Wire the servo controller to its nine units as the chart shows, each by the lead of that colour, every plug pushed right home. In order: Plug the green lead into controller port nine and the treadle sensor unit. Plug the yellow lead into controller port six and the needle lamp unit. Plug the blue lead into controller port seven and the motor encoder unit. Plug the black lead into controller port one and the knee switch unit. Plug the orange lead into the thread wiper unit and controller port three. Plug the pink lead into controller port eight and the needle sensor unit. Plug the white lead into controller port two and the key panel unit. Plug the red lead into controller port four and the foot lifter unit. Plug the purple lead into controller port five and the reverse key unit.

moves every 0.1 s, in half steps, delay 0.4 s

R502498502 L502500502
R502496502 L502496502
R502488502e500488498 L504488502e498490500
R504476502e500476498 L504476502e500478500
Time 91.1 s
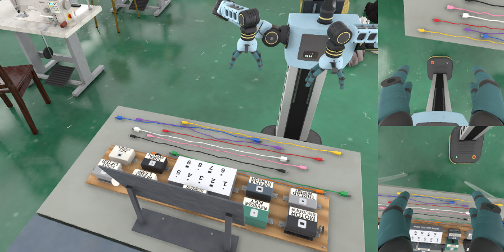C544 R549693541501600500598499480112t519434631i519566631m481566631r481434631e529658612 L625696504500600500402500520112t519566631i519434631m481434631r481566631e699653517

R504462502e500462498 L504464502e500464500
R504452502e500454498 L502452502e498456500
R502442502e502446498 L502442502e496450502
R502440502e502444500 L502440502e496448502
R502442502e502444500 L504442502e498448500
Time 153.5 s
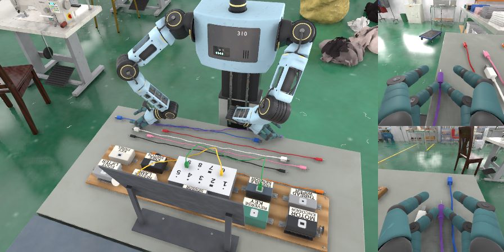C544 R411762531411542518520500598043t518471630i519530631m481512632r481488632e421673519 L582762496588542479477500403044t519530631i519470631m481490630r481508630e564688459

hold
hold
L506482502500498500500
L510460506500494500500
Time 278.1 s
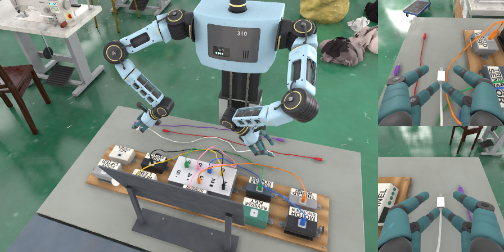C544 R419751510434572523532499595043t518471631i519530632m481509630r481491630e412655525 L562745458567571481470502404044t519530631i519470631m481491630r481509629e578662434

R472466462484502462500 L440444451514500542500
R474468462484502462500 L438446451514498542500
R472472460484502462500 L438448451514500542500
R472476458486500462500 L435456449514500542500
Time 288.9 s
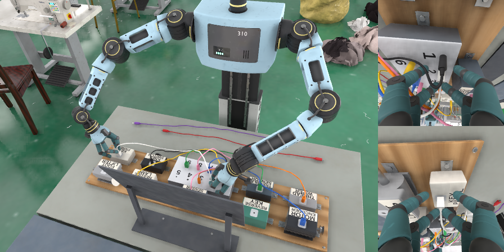C544 R396751471546588485534498594043t518471631i519530632m481508630r481490629e412655525 L507747420454587519471506405045t519530631i519469631m481490630r481508629e597667436

Lm500503501r500498502
Lm500505501r500494502
Lr500496502
Lr500498502
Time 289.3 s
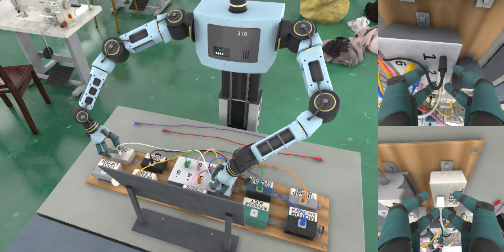C544 R396751471546588485534498594043t518471631i519530632m481508630r481490629e412655525 L507747421455587519471506405045t519530631i519469631m481483630r481516627e597667436

Lr500497502
Lm500502501r500496502
L502500502m500503501
Lm500504500r500496501
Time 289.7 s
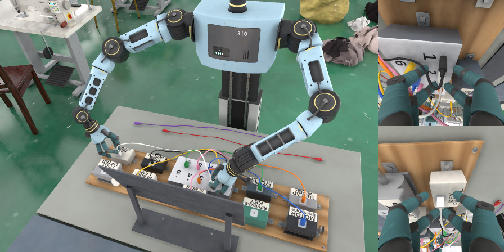C544 R396751471546588485534498594043t518471631i519530632m481508630r481490629e412655525 L507747420455587519471506405045t519530631i519469631m481486631r481513630e597667436

Rm500505500r500496500 Lm500505499r500497499
Rm500508500r500494500 Lm500505498r500497498
Rm500507498r500492499 Lm500504497r500501498
Rm500506499 Lm500503497r500503498
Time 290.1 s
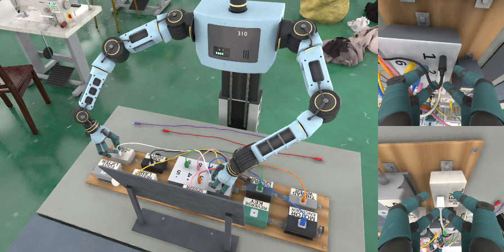C544 R396751471545588485534498594043t518471631i519530632m481508630r481490629e412655525 L507747420454587519471506404045t519530631i519469631m481487632r481512633e597667436

Rm500500501r500500501 Lm500501497r500504498
Rm500498502r500503502
Rm500497502r500504502 Lm500498502r500497501
Lr500497501
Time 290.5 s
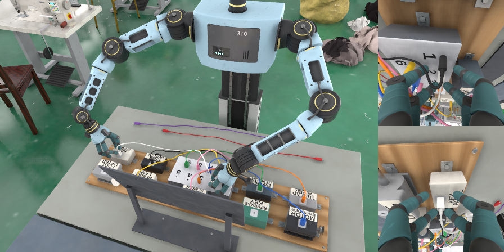C544 R396751471545588485534498594043t518471631i519530632m481515629r481484629e412655525 L507747421455587519471506405045t519530631i519469631m481489631r481513631e597667436

Lm500500503
Rm500499500r500502500 Lm500499503r500497500
Rr500503500 Lr500496499
Rm500499500r500504500 Lm500499501r500495499
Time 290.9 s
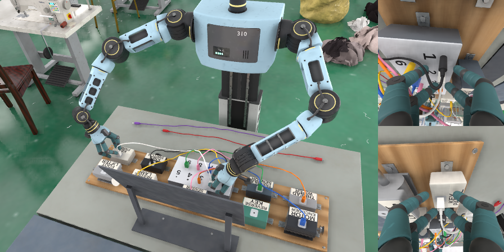C544 R396751471545588485534498594043t518471631i519530632m481514631r481486631e412655525 L507747420455587519471506405045t519530631i519469631m481488631r481514631e597667436

Rr500505500 Lm500500498r500494498
Rr500505500 Lm500499498r500494498
R502496502 L504498502m500498498r500494497
R494476506m500498500r500504499 L512478498500500498500
R486452508502500504500m500497500r500503498 L522452494498500496500m500504499r500501500
R478424512506500514500m500499500r500500497 L534420492494502486500m500503500
R480408516510500524500r500497499 L546402494492502476500
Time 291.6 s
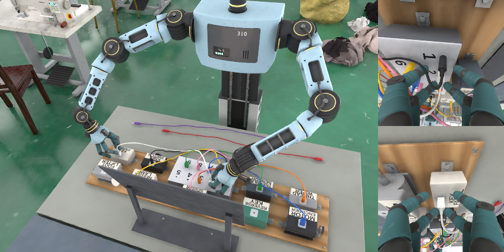C544 R396751471545588485535498594043t518471631i519530632m481513631r481488632e412655525 L507747420455587519471506404045t519530631i519469631m481485632r481512631e597667436

R496416520514500532500m500501500r500497501 L562412505488502466500
R520436524516500538500 L574434521488502460500
R546460530516500540500 L588464537486502456500
R566474535516500542500r500499500 L594484545486502454500
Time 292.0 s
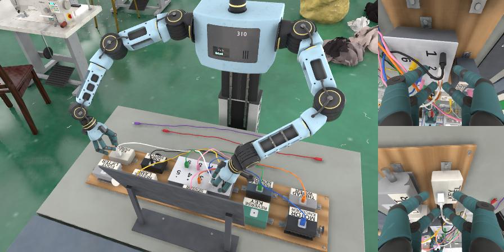C544 R393742472541590487535498594043t518471631i519530632m481511631r481491630e409648532 L511738419459589518471505404045t519530631i519469631m481487631r481511630e602660434

R578486539516500542500 L597502551486502454500
R582494539516500542500 L597514553486502454500
R580504537516500540500 L597522551486502454500
R580512537518500540500 L595526551486502454500e492490496
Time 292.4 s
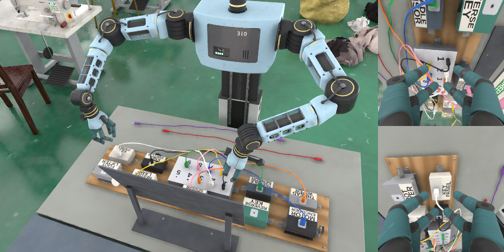C544 R394732476522597495535497594043t518471631i519530632m481512631r481488631e409642542 L522728422478597511471505404045t519530631i519469631m481487631r481513631e606652433

R578520537518500542500 L595528551486502454500e488496496
R578526537518502542500 L593530551486502454500
R578526537516502542500e495514420 L593530553486502454500
R578528537516502542500 L593532553484502452500
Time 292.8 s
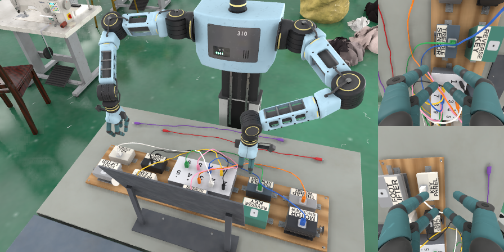C544 R407731483496600504536498593043t518471631i519530632m481512631r481488631e410641550 L539730430504600502472503404045t519530631i519469631m481487631r481513631e609649433

R578528537516500542500 L593532553484502452500
R578530537516500542500 L593532553484502454500
R580530537518500542500 L591532553486502454500
R580530537518500542500 L591532555486500454500
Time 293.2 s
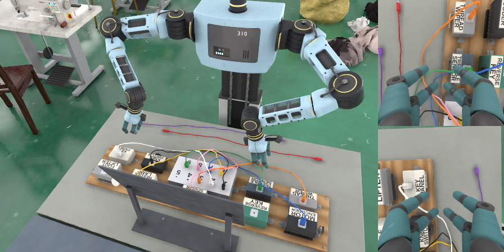C544 R422736490468594515538498593043t518471631i519530632m481512631r481487631e409644538 L558735439534594493472503404045t519530631i519469631m481487631r481513631e607650432

R580532537518500542500 L591534555484500454500
R580532537516502540500 L591534555484502454500
R580534537516502540500 L591536555484502456500
R582536537516500540500 L593538555486502456500
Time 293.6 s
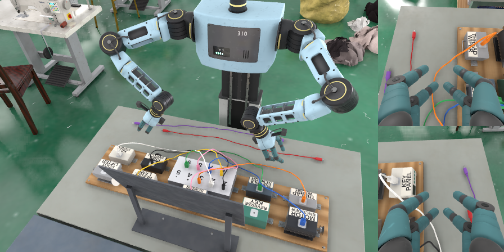C544 R435741497446580524538499592043t518471631i519530632m481512631r481487631e414654515 L575741448557580484471502404045t519530631i519469631m481487631r481513631e602656433

R586542541516500540500e623590437 L597542555486502460500
R588546541514500536500e631580447 L599546555488502466500
R570546535510500526500e608562467 L580546545492500478500
R548542524 L554542531
